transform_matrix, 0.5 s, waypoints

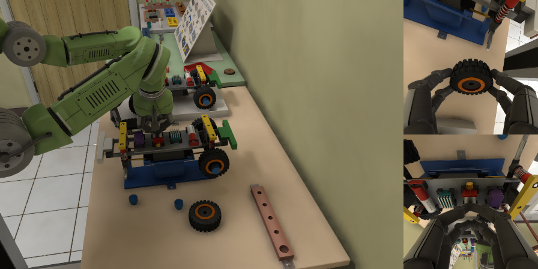R 437 87 172, 1 44 -90, -100 0 -1, 0, tips 18 -6 146, 18 6 145, -18 6 147, -18 -5 147. L 364 241 81, -10 -48 -87, -95 -21 22, 68, tips 19 43 146, 18 -41 146, -18 -41 146, -18 43 146. Base. Camera 431 -670 670, 14 80 -58, 99 -17 0
right matrix: 0.003 -1.000 0.011 0.437 -0.899 0.003 0.438 0.087 -0.438 -0.011 -0.899 0.172; gripper: 0.000; thumb: 0.018 -0.006 0.146; index: 0.018 0.006 0.145; middle: -0.018 0.006 0.147; ring: -0.018 -0.005 0.147
left matrix: 0.287 -0.953 -0.099 0.364 -0.853 -0.208 -0.479 0.241 0.436 0.222 -0.872 0.081; gripper: 0.068; thumb: 0.019 0.043 0.146; index: 0.018 -0.041 0.146; middle: -0.018 -0.041 0.146; ring: -0.018 0.043 0.146
base: 0.000 0.000 0.000

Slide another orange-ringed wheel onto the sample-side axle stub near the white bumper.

right matrix: 0.001 -1.000 0.005 0.437 -0.899 0.001 0.438 0.086 -0.438 -0.005 -0.899 0.160; thumb: 0.018 -0.001 0.144; index: 0.018 -0.004 0.143; middle: -0.018 -0.004 0.142; ring: -0.018 0.005 0.142
left matrix: 0.013 -1.000 0.004 0.350 -0.465 -0.009 -0.885 0.215 0.885 0.009 -0.465 0.093; gripper: 0.052; thumb: 0.018 0.022 0.143; index: 0.018 -0.006 0.137; middle: -0.018 -0.007 0.138; ring: -0.018 0.005 0.136
